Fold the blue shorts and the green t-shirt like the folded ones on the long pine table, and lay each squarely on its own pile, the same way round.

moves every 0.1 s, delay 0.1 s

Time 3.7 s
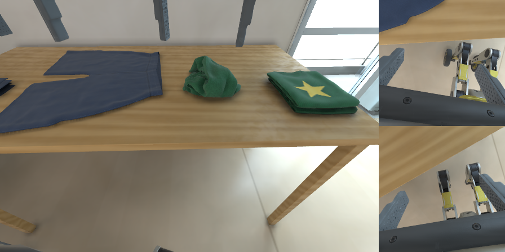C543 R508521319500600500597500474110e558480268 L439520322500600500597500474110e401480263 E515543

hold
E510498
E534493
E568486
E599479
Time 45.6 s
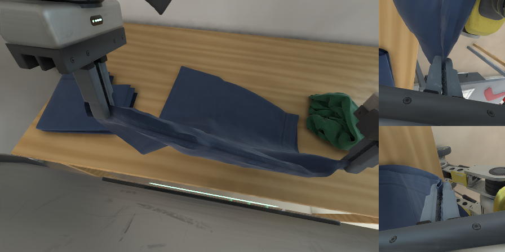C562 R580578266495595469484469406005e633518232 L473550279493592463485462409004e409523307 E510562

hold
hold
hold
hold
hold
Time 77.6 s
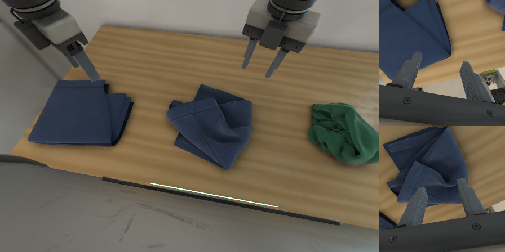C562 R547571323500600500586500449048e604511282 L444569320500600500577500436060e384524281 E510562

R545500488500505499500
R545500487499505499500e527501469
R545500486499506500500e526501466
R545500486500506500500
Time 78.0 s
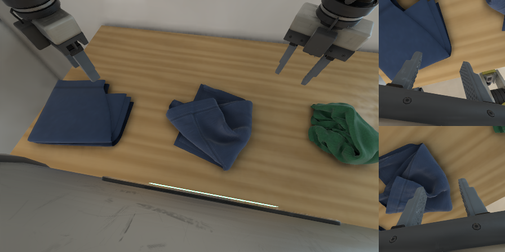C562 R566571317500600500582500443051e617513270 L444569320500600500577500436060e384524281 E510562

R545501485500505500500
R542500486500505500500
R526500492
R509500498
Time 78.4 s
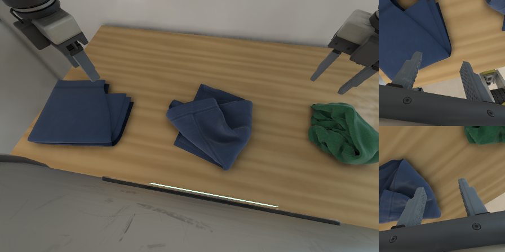C562 R584571311499600500577501436051e626515254 L444569320500600500577500436060e384524281 E510562

hold
hold
R500500500 L509504504500508500500
L518508508500516500500
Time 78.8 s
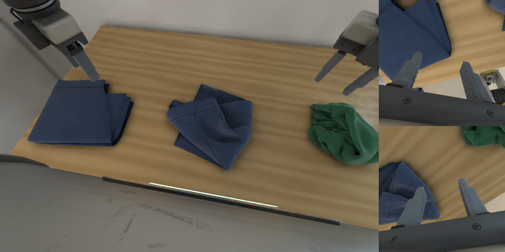C562 R585571311500600500577500436051e627516253 L444569320500600500577500436060e384524281 E510562

L522510511500519500500
L522509512500519500500
L522509512500519500500
L522509512500519500500
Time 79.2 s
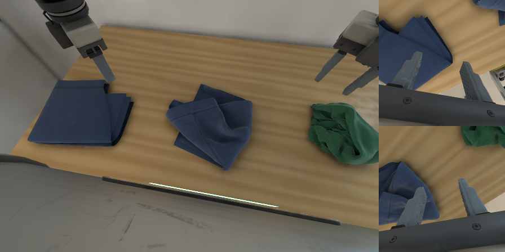C562 R585571311500600500577500436051e627516253 L454573325500600500556500417060e390525289 E510562

L522510512500519500500
L522510512500519500500
L522509511501518500500
L521509510501518500500
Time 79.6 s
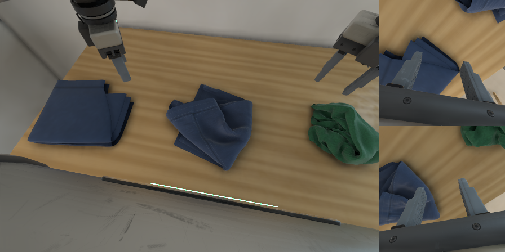C562 R585571311500600500577500436051e627516253 L463577330500600500531500405060e397527298 E510562

L520509509500519500500
L520509508500519500500
L519509507500519500500
L518509505500518500500e514501510
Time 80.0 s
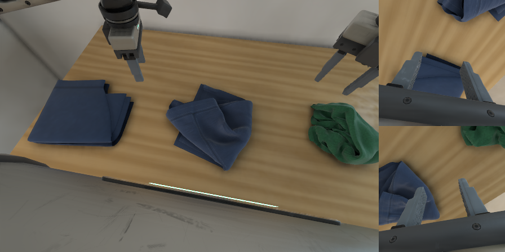C562 R585571311500600500577500436051e627516253 L472581333500600500503500400060e405529304 E510562

L516509503500518500500e514500509
L516509502501519500500
L515509501501519499500
L514509499500519499500
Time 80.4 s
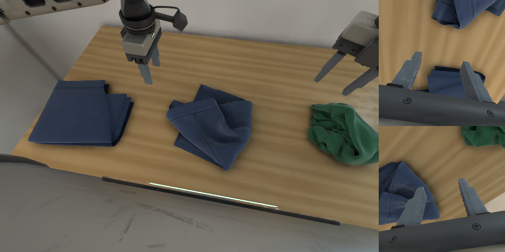C562 R585571311500600500577500436051e627516253 L479585335500600500475500403060e411530308 E510562

L513508499500518500500
L513508500500518500500
L513509500500519500500
L512509499500519500500
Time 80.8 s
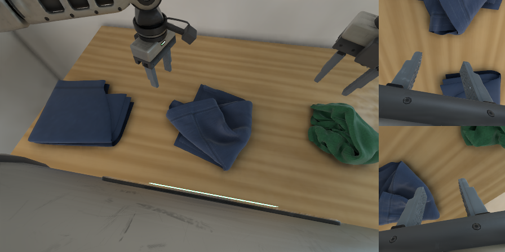C562 R585571311500600500577500436051e627516253 L484589334500600500450500413060e416532310 E510562

L512508499500519500500
L512508500500518500500
L512509499500518500500
L512509499500519500500
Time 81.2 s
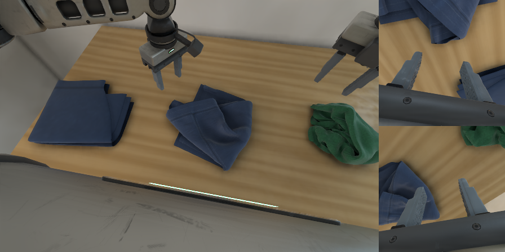C562 R585571311500600500577500436051e627516253 L490592334500600500428500430060e420534312 E510562

L512508499500519500500
L511508500500518500500
L512508499500518500500e511501504
L511508499500518500500e511499504
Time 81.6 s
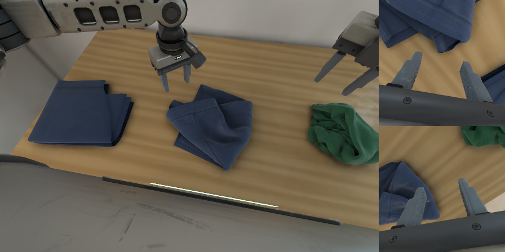C562 R585571311500600500577500436051e627516253 L494596334500600500412500453060e425536314 E510562

L507504500500511500500
R500499500 L502501500
L500500500
hold
L502502499500500500496
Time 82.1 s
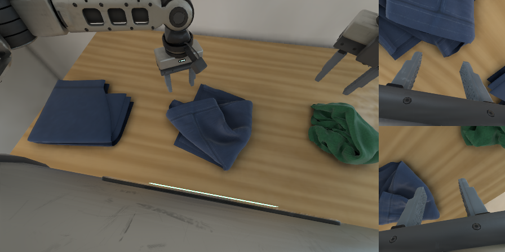C562 R585571311500600500577500436051e627516253 L497597334500600500406500465060e428535315 E510562

L509510493500502500500
L516519486500503500497
L519524483500503500500
L518524485501502499500
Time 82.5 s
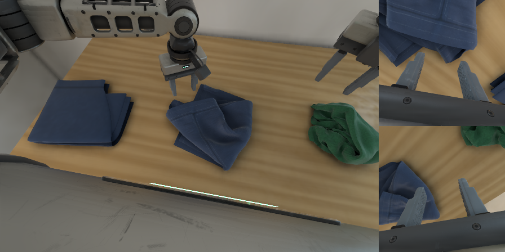C562 R585571311500600500577500436051e627516253 L501601331500600500406499467053e431537315 E510562

L513522489500502499500
L507520493
L502518497500501500500
L500517499500500500497
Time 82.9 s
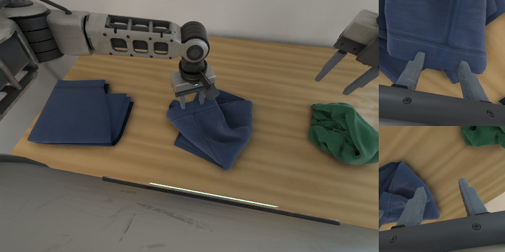C562 R585571311500600500577500436051e627516253 L506611326500600500405500470053e436543315 E510562

L500516500
L501515499
L501515499
L500514500
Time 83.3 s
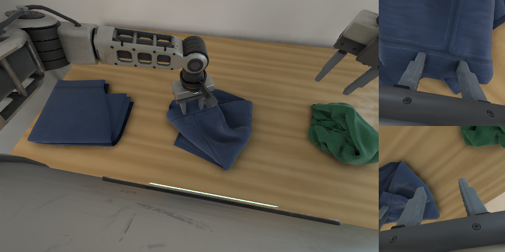C562 R585571311500600500577500436051e627516253 L506618325500600500405500470050e437547314 E510562

L499509500
hold
L500501500
hold
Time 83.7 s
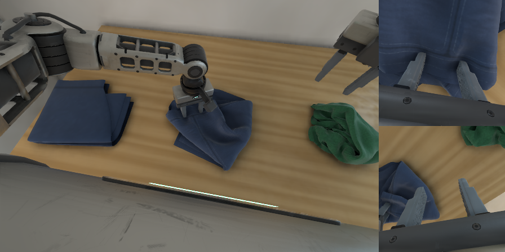C562 R585571311500600500577500436051e627516253 L506622325500600500405500470049e437549314 E510562

L500500500500500500492
L500500500
hold
hold
L500501500500500500492
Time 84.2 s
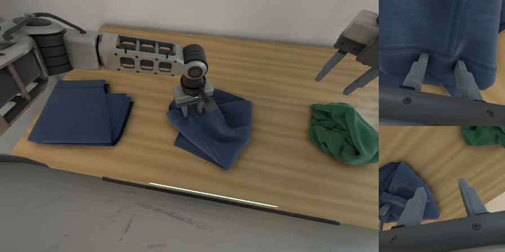C562 R585571311500600500577500436051e627516253 L506622325500600500405500470042e437549314 E510562

hold
L500500500500500500490
L500500500
hold
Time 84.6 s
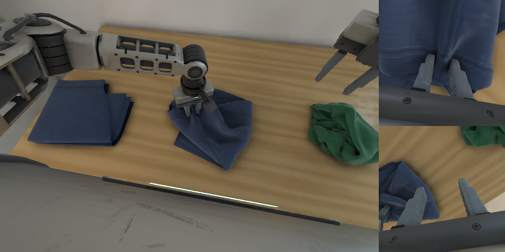C562 R585571311500600500577500436051e627516253 L506622325500600500405500470024e437549314 E510562

hold
L500501500500500500493
hold
L500501500500500500491
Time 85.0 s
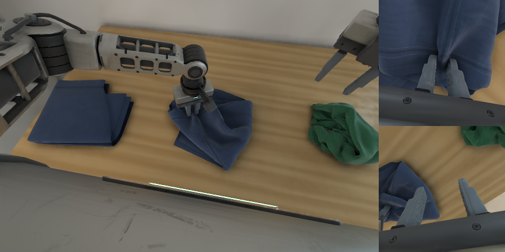C562 R585571311500600500577500436051e627516253 L506622325500600500405500470017e437549314 E510562

hold
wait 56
L500500500500500500506
hold
hold
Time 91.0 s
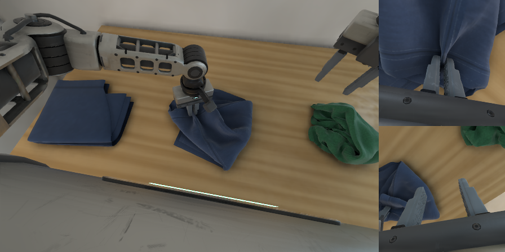C562 R585571311500600500577500436051e627516253 L506622325500600500405500470012e437549314 E510562

hold
L500500500500500500507
hold
hold
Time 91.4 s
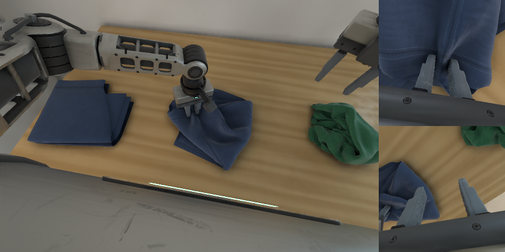C562 R585571311500600500577500436051e627516253 L506622325500600500405500470021e437549314 E510562

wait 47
L500500500500500500503
L500499500
L500497499
L501495498
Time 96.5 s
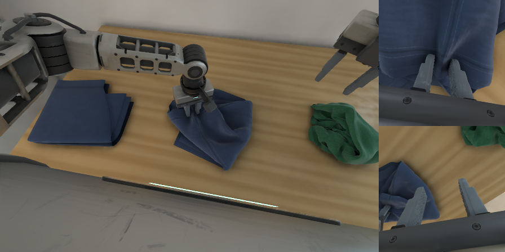C562 R585571311500600500577500436051e627516253 L506621325500600500405500470024e437549314 E510562

L501494498
L502494497
L501495498
hold
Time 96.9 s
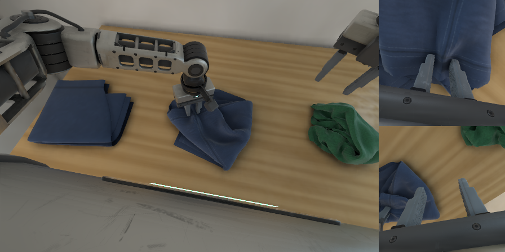C562 R585571311500600500577500436051e627516253 L507619324500600500405500470024e437548314 E510562

hold
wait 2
L500501499500500500492
hold
hold
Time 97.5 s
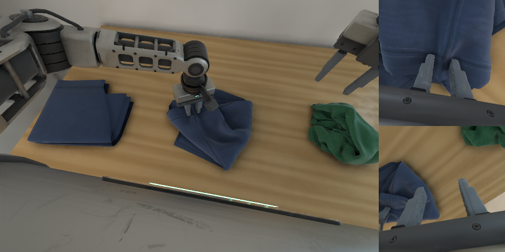C562 R585571311500600500577500436051e627516253 L507619324500600500405500470018e437547314 E510562

hold
L500500500500500500493
hold
hold
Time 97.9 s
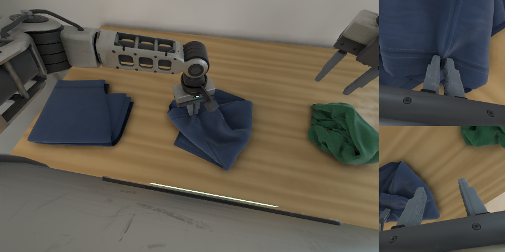C562 R585571311500600500577500436051e627516253 L507619324500600500405500470008e437548314 E510562

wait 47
L500501500500500500495
hold
hold
hold
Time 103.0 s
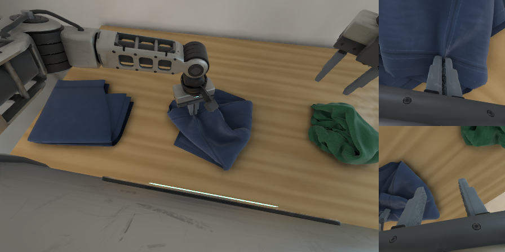C562 R585571311500600500577500436051e627516253 L507619324500600500405500470003e437548314 E510562

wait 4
L496491498500496500500
L492482495500492500500
L490478494500490500500
L490480494500490500500e489487501
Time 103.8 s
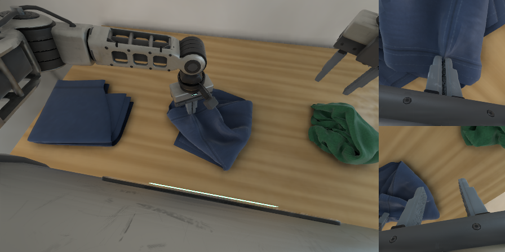C562 R585571311500600500577500436051e627516253 L505614322501600500407501463003e435546314 E510562

L489485493501489500500e487491499
L488492492502488499500e486496497
L487497489504487498500
L486499488506486498500
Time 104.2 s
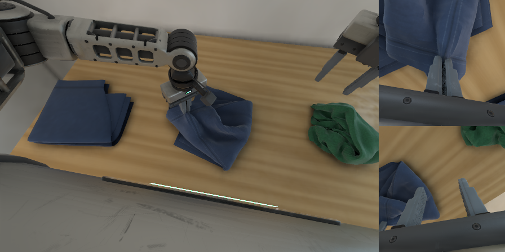C562 R585571311500600500577500436051e627515253 L500609319501600503415503448003e429543314 E510562

L485499485507485498500
L485499484507485498500
L485500484507485497500
L486500484507485497500
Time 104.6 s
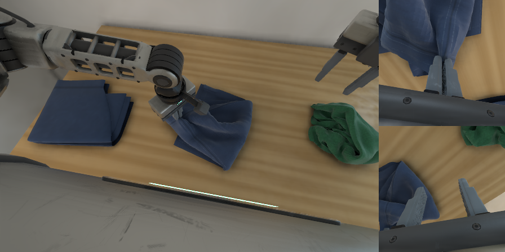C562 R585571311500600500577500436051e627516253 L494608313503599514428512431003e421544311 E510562

L488501484507486497500
L490503484508488496500
L491505484509489495500
L492508485509489495500
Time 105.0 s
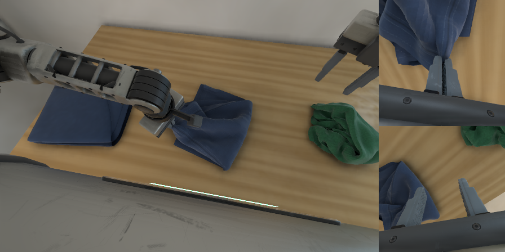C562 R585571311500600500577500436051e627516253 L489609306505597526444524421003e416547308 E510562

L493511485509489495500
L493512485509489495500
L493512485510490494500
L494511486509491495500
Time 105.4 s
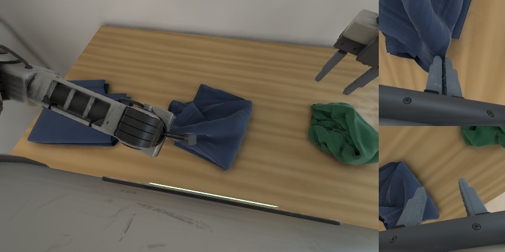C562 R585571311500600500577500436051e627516253 L485614300507592539459539417003e414554304 E510562

L496506491506494497500
hold
L500500500
hold
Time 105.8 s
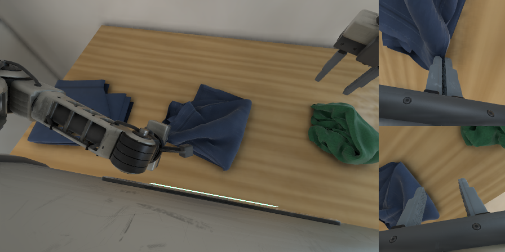C562 R585571311500600500577500436051e627516253 L484616296508588546466546418003e414560300 E510562

L500500500
R498501501500502500500
R488504504499508499500
R477507508498514499497
R471508510497517499500e484495529
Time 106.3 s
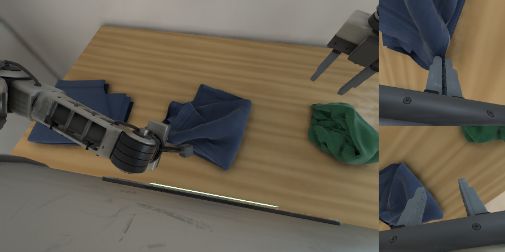C562 R581572313501600499572499431051e626515255 L484616297508588547466546418003e414560301 E510562

R471508510497518499500e483494528
R471508510497518499500
R471508510497518499500
R471508511498518499500
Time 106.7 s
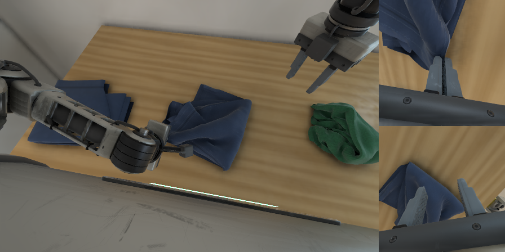C562 R569575317501600494551494414048e619514267 L484616297508588546466546418003e414560301 E510562

R471508510498518499500
R470508509498518499500
R471508509497517499497
R471509510497517499500
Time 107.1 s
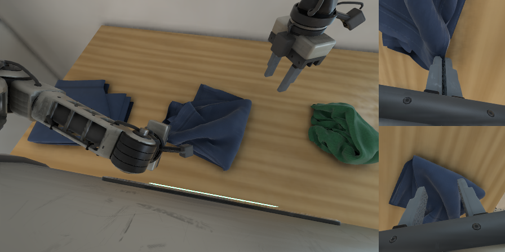C562 R556579321501600490527490404045e610514278 L484616296508588546466546418003e414560300 E510562

R471510509498518499500
R471511508498518499500
R471511507497518500500
R471513506496517501500e477507515
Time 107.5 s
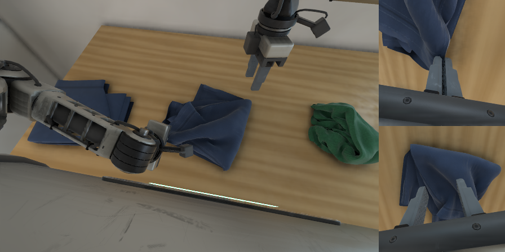C562 R544583325500599486501486401045e600516286 L484616297508588546466546418003e414560301 E510562

R472514506495517502497e478507513
R472515506495517502497
R472516505495517502500
R471517505495517502500
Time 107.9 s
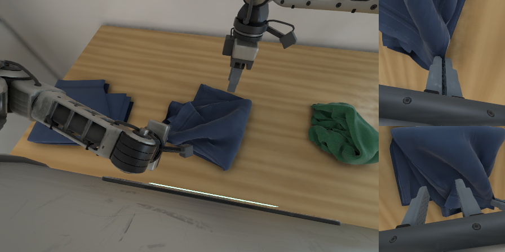C562 R532589327493598479477478405042e590520292 L484616296508588546466546418003e414560300 E510562

R471517506496517502500
R471517506496517502500
R472518506495517502500
R472518505495518502500
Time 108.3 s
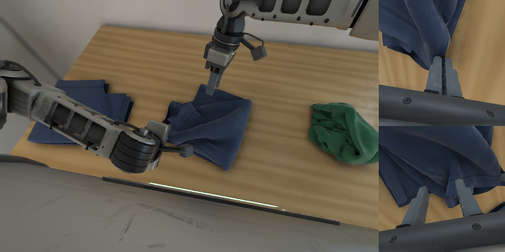C562 R520597330485596475454471416042e581526296 L484616297508588546466546418003e414560301 E510562

R473516505496516502500
R483509504498510501500
hold
R500500500
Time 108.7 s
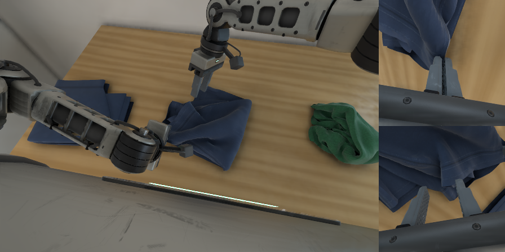C562 R511602332478594474440466428042e573532298 L484616296508588546466546418003e415560300 E510562

hold
R500500500500500500500
R499500500500499499494
R492503500502496495500
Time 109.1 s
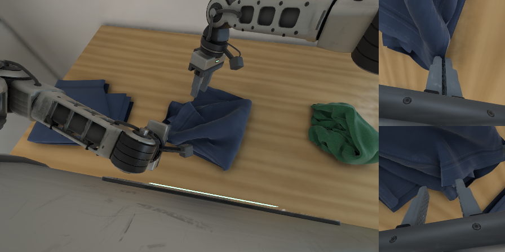C562 R511602332478594474440466428040e573532298 L484616296508588546466546418003e414560301 E510562

R484506500505492491497
R478507500506490488500
R477506500506490488496
R479506501507491488500
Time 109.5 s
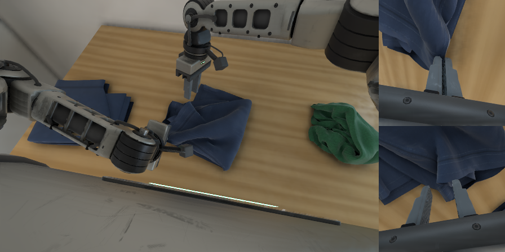C562 R504604331494597478445478419028e563531299 L484616297508588546466546418003e414560301 E510562

R482507501507491488496
R486507501506490488500
R491508500506490489500
R496509500504494493500
